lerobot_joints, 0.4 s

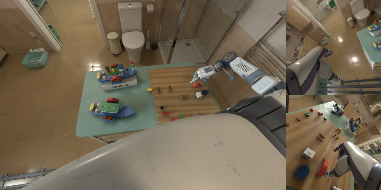R joints -3 67 -6 64 112 -75 -110, 393 -569 79, 11 -2 -99, 27 96 1, 55, tips 15 -1 124, 15 95 126, 6 43 74, -10 40 66, -21 39 60. L joints -49 78 99 113 95 -103 11, 337 506 532, 0 0 -100, -100 0 0, 96, tips 15 12 123, 21 -106 124, 4 -106 125, -13 -107 122, -28 -104 102. Torso joints 873. Base. Head -23 60. Camera 111 -26 707, 46 -19 -87, -39 -92 0
{"right_j1.pos": -2.7, "right_j2.pos": 66.9, "right_j3.pos": -6.5, "right_j4.pos": 64.1, "right_j5.pos": 112.3, "right_j6.pos": -74.8, "right_j7.pos": -110.5, "right_grip.pos": 58, "right_thumb_x.pos": 15.3, "right_thumb_y.pos": -1.4, "right_thumb_z.pos": 124.1, "right_index_x.pos": 15.3, "right_index_y.pos": 94.6, "right_index_z.pos": 125.8, "right_middle_x.pos": 6.0, "right_middle_y.pos": 43.5, "right_middle_z.pos": 74.4, "right_ring_x.pos": -9.9, "right_ring_y.pos": 40.3, "right_ring_z.pos": 65.9, "right_little_x.pos": -21.3, "right_little_y.pos": 39.1, "right_little_z.pos": 59.5, "left_j1.pos": -48.5, "left_j2.pos": 78.1, "left_j3.pos": 99.3, "left_j4.pos": 112.6, "left_j5.pos": 94.5, "left_j6.pos": -102.9, "left_j7.pos": 11.2, "left_grip.pos": 100, "left_thumb_x.pos": 15.0, "left_thumb_y.pos": 12.0, "left_thumb_z.pos": 123.1, "left_index_x.pos": 21.1, "left_index_y.pos": -105.7, "left_index_z.pos": 124.2, "left_middle_x.pos": 3.9, "left_middle_y.pos": -106.2, "left_middle_z.pos": 125.3, "left_ring_x.pos": -12.6, "left_ring_y.pos": -106.9, "left_ring_z.pos": 121.5, "left_little_x.pos": -28.2, "left_little_y.pos": -104.4, "left_little_z.pos": 102.2, "t1.pos": 872.6, "forward.pos": 0.0, "left.pos": 0.0, "turn_left.pos": 0.0, "pan.pos": -23.0, "tilt.pos": 60.1}

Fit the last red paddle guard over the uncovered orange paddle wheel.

{"right_j1.pos": 2.0, "right_j2.pos": 64.0, "right_j3.pos": -8.3, "right_j4.pos": 55.9, "right_j5.pos": 110.1, "right_j6.pos": -77.2, "right_j7.pos": -116.7, "right_grip.pos": 58, "right_thumb_x.pos": 15.3, "right_thumb_y.pos": -1.2, "right_thumb_z.pos": 124.9, "right_index_x.pos": 15.4, "right_index_y.pos": 94.8, "right_index_z.pos": 125.8, "right_middle_x.pos": 6.6, "right_middle_y.pos": 43.6, "right_middle_z.pos": 74.6, "right_ring_x.pos": -9.9, "right_ring_y.pos": 40.0, "right_ring_z.pos": 65.3, "right_little_x.pos": -20.7, "right_little_y.pos": 39.1, "right_little_z.pos": 59.6, "left_j1.pos": -48.5, "left_j2.pos": 78.1, "left_j3.pos": 99.3, "left_j4.pos": 112.6, "left_j5.pos": 94.5, "left_j6.pos": -102.9, "left_j7.pos": 11.2, "left_grip.pos": 100, "left_thumb_x.pos": 15.0, "left_thumb_y.pos": 12.0, "left_thumb_z.pos": 123.1, "left_index_x.pos": 21.1, "left_index_y.pos": -105.7, "left_index_z.pos": 124.2, "left_middle_x.pos": 3.9, "left_middle_y.pos": -106.2, "left_middle_z.pos": 125.3, "left_ring_x.pos": -12.6, "left_ring_y.pos": -106.9, "left_ring_z.pos": 121.5, "left_little_x.pos": -28.2, "left_little_y.pos": -104.4, "left_little_z.pos": 102.2, "t1.pos": 872.6, "forward.pos": 0.0, "left.pos": 0.1, "turn_left.pos": 0.0, "pan.pos": -22.9, "tilt.pos": 60.0}
